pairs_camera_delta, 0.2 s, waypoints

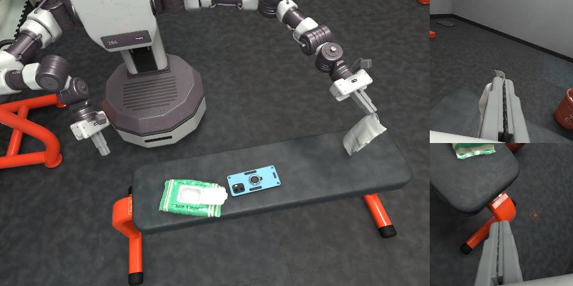R -356 43 935, 33 88 34, -36 45 -82, 0. L 465 -82 826, 46 83 -31, -89 42 -19, 2. Camera 1301, -7 -53 -85

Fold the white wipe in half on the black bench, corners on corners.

R: position x=+0 y=+0 z=+0 rotation rx=+0.0 ry=+0.1 rz=+0.0 | L: position x=+0 y=+0 z=+0 grip=-1
